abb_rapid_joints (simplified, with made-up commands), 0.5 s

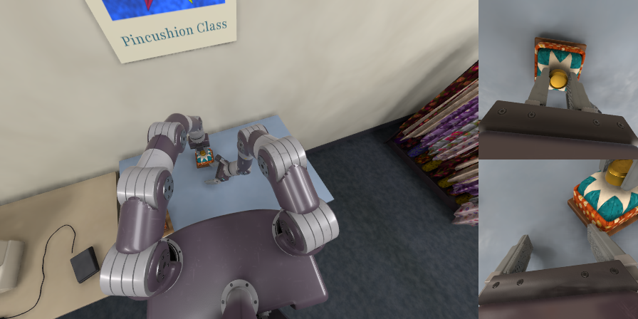R joints -11 65 46 64 120 51 5, 461 39 20, 31 74 -60, 92 -39 0, 93. L joints -15 69 19 48 0 43 -168, 568 56 75, 1 -1 -100, -4 -100 1, 31. Torso joints 842. Base. Camera 10 -15 882, 50 -11 -86, -22 -98 0
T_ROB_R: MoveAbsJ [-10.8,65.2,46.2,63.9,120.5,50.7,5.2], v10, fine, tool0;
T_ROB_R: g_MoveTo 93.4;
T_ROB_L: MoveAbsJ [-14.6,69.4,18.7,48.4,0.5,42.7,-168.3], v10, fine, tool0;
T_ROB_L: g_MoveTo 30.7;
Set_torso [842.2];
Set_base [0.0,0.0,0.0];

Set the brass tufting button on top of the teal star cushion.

T_ROB_R: MoveAbsJ [-10.8,65.2,46.2,63.8,120.4,50.8,5.1], v10, fine, tool0;
T_ROB_R: g_MoveTo 93.5;
T_ROB_L: MoveAbsJ [-14.7,68.8,19.0,49.0,0.3,42.5,-160.1], v10, fine, tool0;
T_ROB_L: g_MoveTo 43.7;
Set_base [0.1,0.0,0.0];
